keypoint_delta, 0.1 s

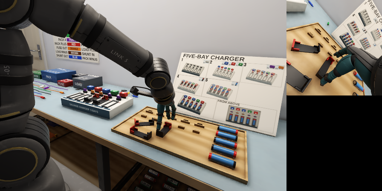R 82 263 495, 0 100 0, 54 0 84, 81, tips 12 -9 104, 18 84 106, 3 88 105. Base. Camera 1130, 1 32 95, 100 -3 0

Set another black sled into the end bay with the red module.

R501504500498499499499501498t500500500i500503499m500500500 B500500500
